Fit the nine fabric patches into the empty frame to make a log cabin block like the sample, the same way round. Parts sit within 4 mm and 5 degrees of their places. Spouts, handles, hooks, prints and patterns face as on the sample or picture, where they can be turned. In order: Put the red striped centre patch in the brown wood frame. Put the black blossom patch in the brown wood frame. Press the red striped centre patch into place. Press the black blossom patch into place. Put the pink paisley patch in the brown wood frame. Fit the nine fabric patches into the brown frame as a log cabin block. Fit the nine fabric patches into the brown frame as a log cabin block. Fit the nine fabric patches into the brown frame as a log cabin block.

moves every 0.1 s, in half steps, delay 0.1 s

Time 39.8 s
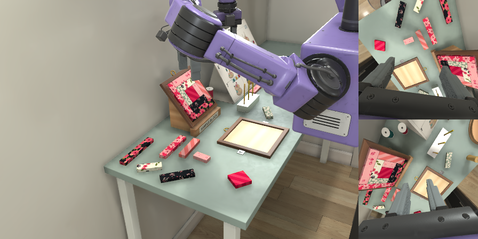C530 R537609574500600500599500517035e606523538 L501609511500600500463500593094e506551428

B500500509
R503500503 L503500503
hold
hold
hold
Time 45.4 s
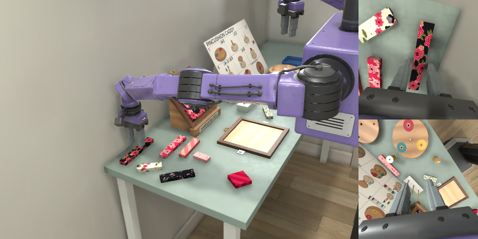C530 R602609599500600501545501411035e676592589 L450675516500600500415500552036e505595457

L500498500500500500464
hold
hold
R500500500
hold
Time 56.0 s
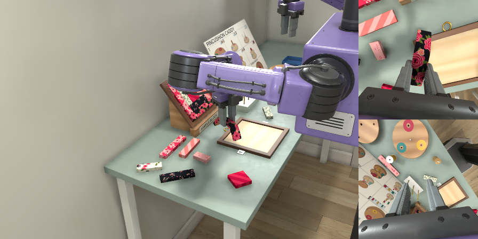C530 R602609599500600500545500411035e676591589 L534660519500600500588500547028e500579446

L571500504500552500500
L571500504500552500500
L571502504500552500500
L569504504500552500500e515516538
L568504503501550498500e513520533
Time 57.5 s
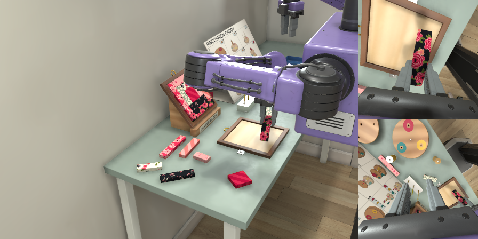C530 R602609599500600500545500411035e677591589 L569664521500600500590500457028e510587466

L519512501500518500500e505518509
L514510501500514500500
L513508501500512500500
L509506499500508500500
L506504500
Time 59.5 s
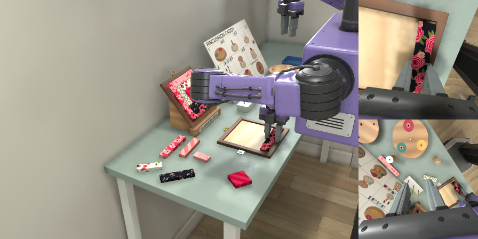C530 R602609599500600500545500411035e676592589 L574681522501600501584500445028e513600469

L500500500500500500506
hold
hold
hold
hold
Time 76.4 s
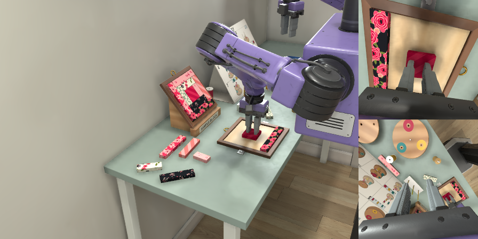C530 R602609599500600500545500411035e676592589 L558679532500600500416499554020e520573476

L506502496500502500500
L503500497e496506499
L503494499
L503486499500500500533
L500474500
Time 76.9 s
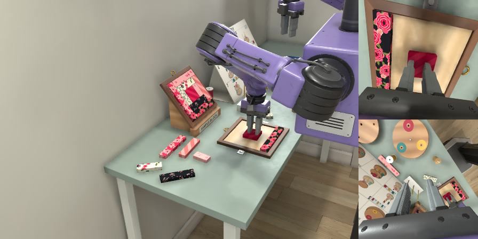C530 R602609599500600500545500411035e676592589 L559678531500600500416499555020e520573476

L500466500
L500472500
hold
hold
hold
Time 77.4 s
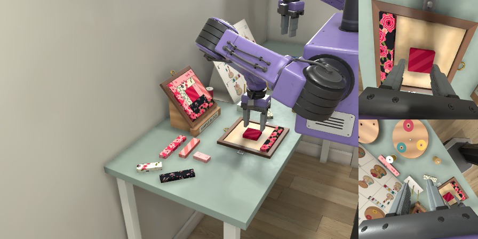C530 R602609599500600500545500411035e676592589 L559674531499600500416499555053e520570475

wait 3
L496506500501498498467
L493512502501496498500
L490520503501494498500
L492524503500494500500
L495524502500494500500
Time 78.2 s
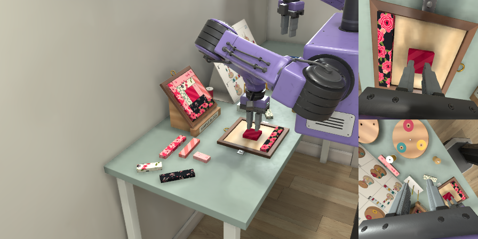C530 R602609599500600500545500411035e676592589 L558675532500600501415500553020e520571475

L498522499
hold
hold
L503502499500502500500
L505500498500504500500
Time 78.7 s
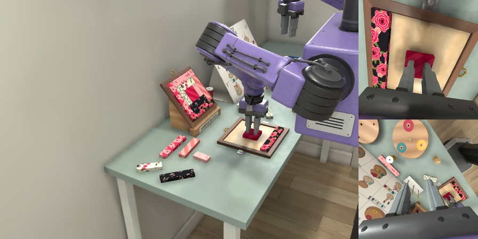C530 R602609599500600500545500411035e676592589 L557679532500600500414500551020e520573476

L507500498500506500500e496508499
L508500497500508500500e496508499
hold
L505500498
L503494499
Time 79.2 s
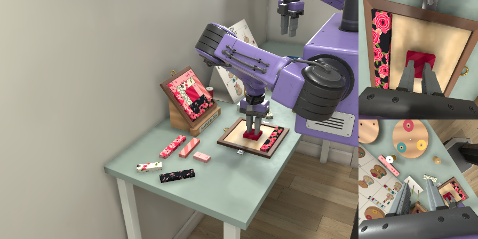C530 R602609599500600500545500411035e676592589 L558679531500600500416500554020e520574476

L503486499500500500533
L500474500
L498466499
L498472499
hold
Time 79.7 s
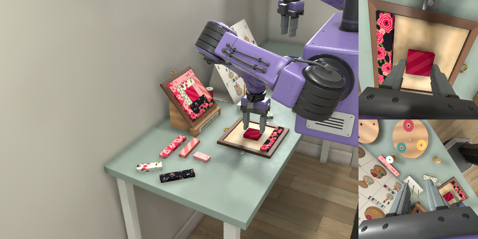C530 R602609599500600500545500411035e676592589 L559676531500600500416500555053e520571475

L500494500
hold
hold
hold
L497512501498498499511
L497522503499496497500
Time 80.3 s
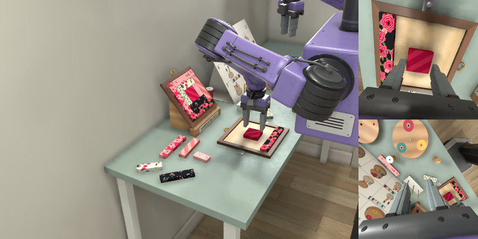C530 R602609599500600500545500411035e676592589 L559674531500600500416500555053e520570475

L497528501
L497524501
L500526500500498500500
L500526500
L500526500e499520504
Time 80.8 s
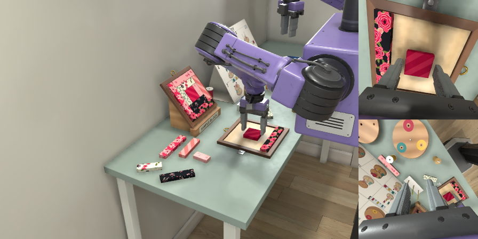C530 R602609599500600500545500411035e676592589 L558678532501600500415501553064e520573476

L500520500
L501514498500502500500
L501506498
L503502497500504500500
L503500497
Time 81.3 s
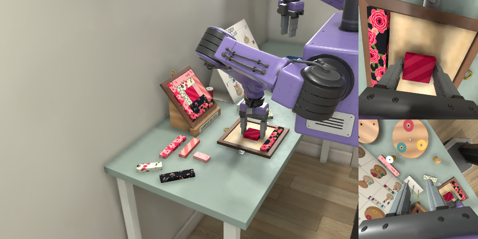C530 R602609599500600500545500411035e676592589 L558682532501600500415501553064e520576477

L503500497
L503500499500502500500
L501500498500502500493
L500500500
L500500500500500500500
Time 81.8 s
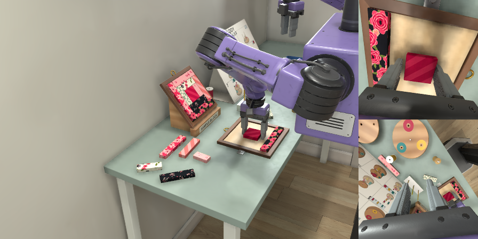C530 R602609599500600500545500411035e676592589 L559682531501600500416501555057e520576477

hold
L500500500500500500504
hold
hold
hold
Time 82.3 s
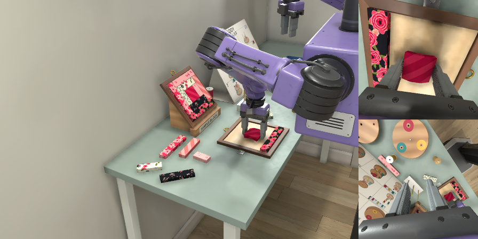C530 R602609599500600500545500411035e676592589 L559682531501600500416501555061e520576477

L500498500
L500488500
L501478498
L501470498
L500470500
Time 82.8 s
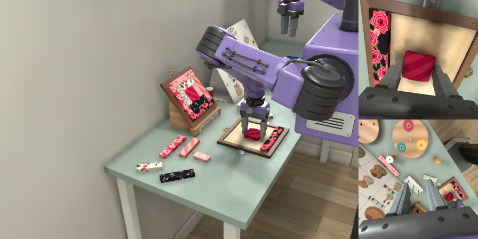C530 R602609599500600500545500411035e676592589 L559681531501600500416501555061e520575477

L500478500
L500488500
hold
hold
hold
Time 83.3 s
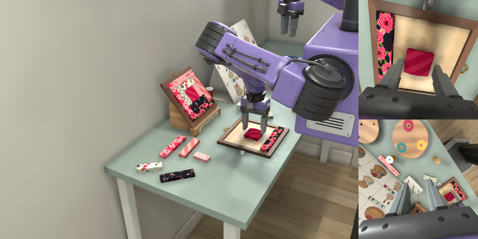C530 R602609599500600500545500411035e676592589 L559677531501600500416501555061e520572476

L498496499
L498492499
L500486500
L496480499
L474480496
L445482491500498500488e469494464
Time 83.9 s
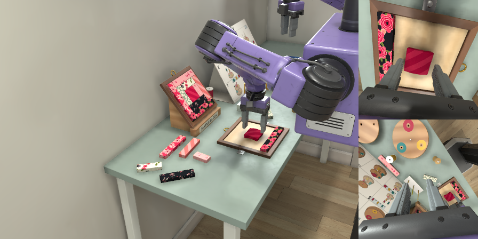C530 R602609599500600500545500411035e676592589 L559675531501600500416501555061e520571475

L409486486e456500448
L385490481e449502437
L371494479e449506433
L365496477e453508432
L365496477e458514436
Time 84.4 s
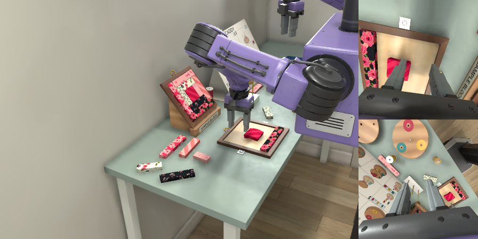C530 R602609599500600500545500411035e676592589 L541672529501600500416501554049e512571465

L365498477501498503487e464514439
L365498477e469514443
L363498476e473518449
L362498478e477520454
L362502478e480526462
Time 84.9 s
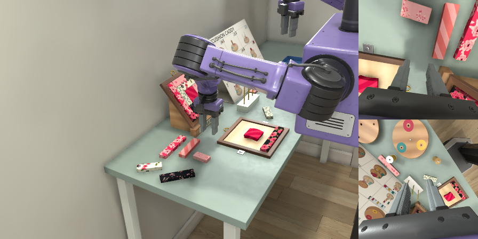C530 R602609599500600500545500411035e676592589 L514671525500600500416500554036e504573453

L369508479e484532470
L377514480e488536482
L401520483e492534488
L430520487
L462516494
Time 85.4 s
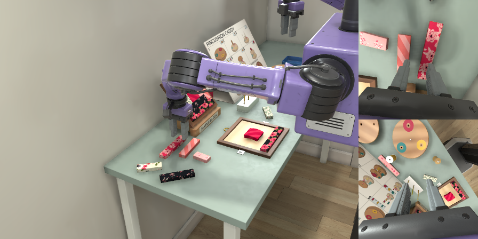C530 R602609599500600500545500411035e676591589 L488673521500600500416500554036e501580447

hold
hold
L498500499
hold
hold
L500500500500498500540
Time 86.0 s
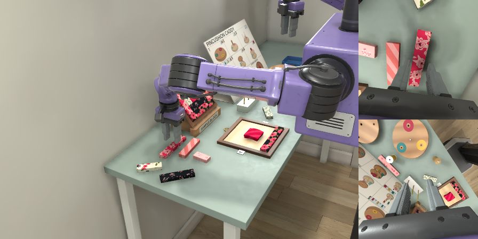C530 R602609599500600500545500411035e676592589 L483675520500600500416500554036e500582447

L500500500500498500540
L502500501500500500533
L500500500500500500500
L500500500500500500460
L500500500500500500460
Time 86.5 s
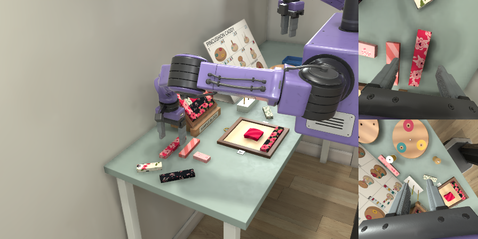C530 R602609599500600500545500411035e676591589 L483675520500600500415500553076e500582447

L500500500500500500473
hold
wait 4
L500508500
L500518500
L502532501
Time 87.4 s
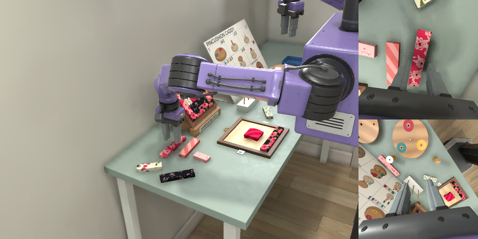C530 R602609599500600500545500411035e676591589 L483675520500600500415500553036e500582447

L502540501
L502540501
L502532501
L500522500
hold
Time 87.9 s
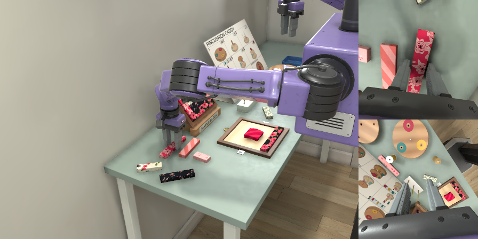C530 R602609599500600500545500411035e676591589 L483682520500600500415500553036e501586449

hold
hold
hold
L500500500500500500492
hold
hold
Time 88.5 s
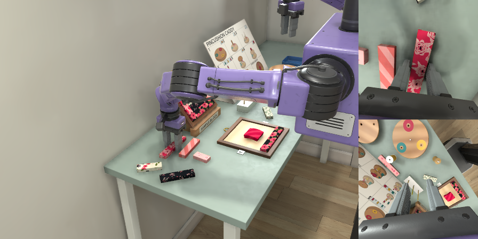C530 R602609599500600500545500411035e676591589 L483684520500600500415500553034e501587449

hold
L500496500
L500492500500502500500
L500484500
L500478500
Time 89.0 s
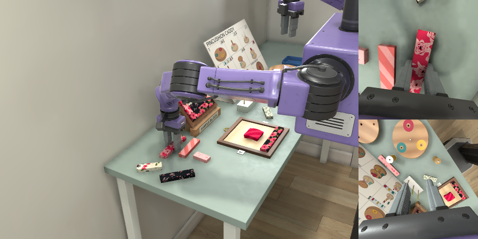C530 R602609599500600500545500411035e676591589 L483683520500600500415500553028e501587449

L500472500e497488490
L501468498e497486492
L501466498e497486492
L500468500
L500474500
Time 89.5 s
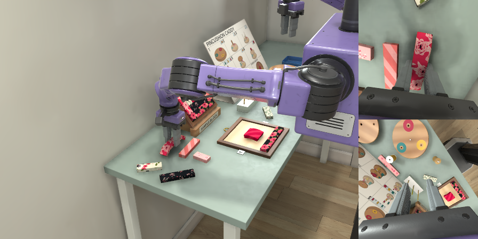C530 R602609599500600500545500411035e676592589 L483678520500600500416500554028e501584448

hold
hold
L500498500
hold
hold
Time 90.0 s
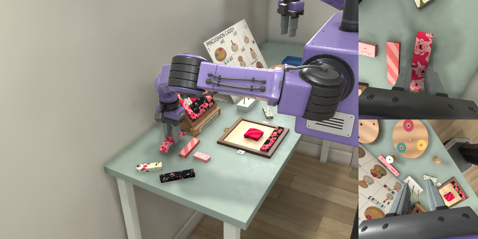C530 R602609599500600500545500411035e676592589 L483675520500600500416500554028e501582447

L500498500
L500496500499502497500
L503490499499504497500
L507486498500506500500
L510482497500510500500
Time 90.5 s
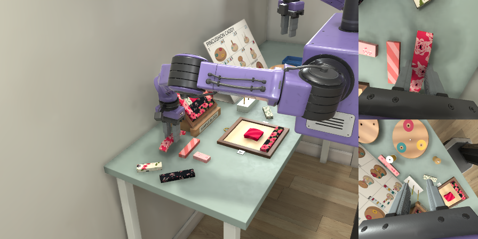C530 R602609599500600500545500411035e676592589 L483674520501600500416501555028e501582447

L515478495500512500500
L519474495500516500500
L522470494500518500500
L526468493500522500500
L531470493500526500500
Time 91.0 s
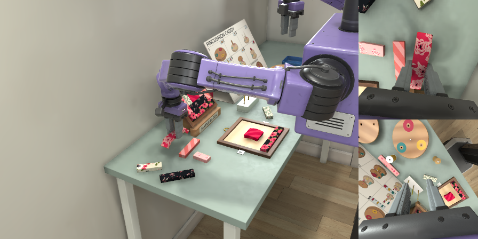C530 R602609599500600500545500411035e676592589 L486670519500600500421500562028e500578445

L537476493500530500500e497488480
L542480493500532500500
L548486493500536500500
L552490493500538500500
L560494496500542500500
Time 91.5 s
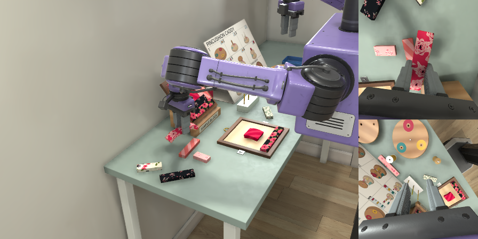C530 R602609599500600500545500411035e676592589 L493665518500600500436500577028e500575441

L563496497500544500500
L569498499499548497500
L571500500499550497500e500504504
L572500502500550500500e500508506
L573502501500550500500
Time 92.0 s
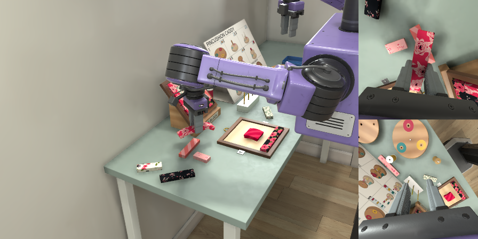C530 R602609599500600500545500411035e676592589 L506664517500600500463500593028e500574441

L575502501500550500500
L575502501500550500500
L572502502500550500500
L570502502501550498500
L568502503501548498500e503510519
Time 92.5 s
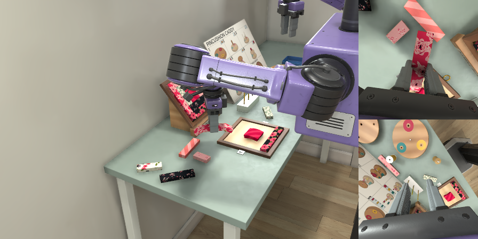C530 R602609599500600500545500411035e676591589 L521664518500600500498500600028e501575444

L564504501501544498500e503512519
L559506502500540500500e505512521
L556506500500538500500
L549508502500534500500
L545510500500530500500
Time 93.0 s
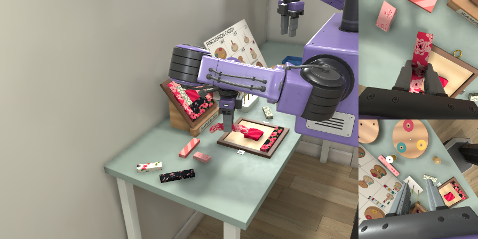C530 R602609599500600500545500411035e676592589 L534665518500600500529500596028e502576448

L540514501500528500500
L536516501500524500500
L530516501501522498500
L525516501501518498500
L520514499500514500500
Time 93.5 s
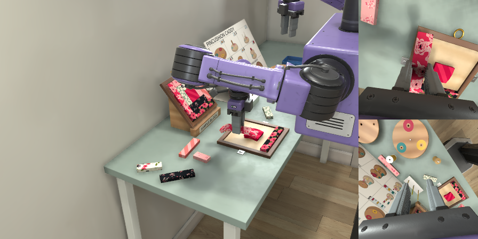C530 R602609599500600500545500411035e676592589 L542668518500600500547500588028e503578453

L515512500500512500500
L511508500
Le498510499
L504502500500502500500
hold
